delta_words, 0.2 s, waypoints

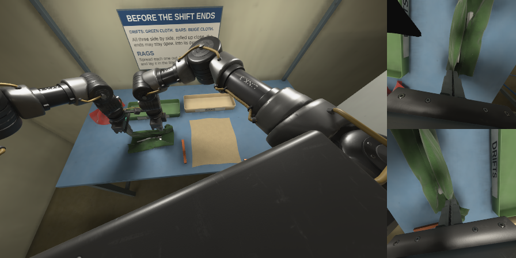R -178 591 383, 0 100 1, -9 -1 100, 2. L -334 578 355, 0 100 0, 10 0 -100, 2. Base. Head -23 57. Camera 670, 0 84 54, 100 0 0

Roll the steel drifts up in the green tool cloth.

R right 3 down 1 near 20 tipaway 0 open 3 L right 3 near 22 tipaway 0 close 2 B500500500 E501500
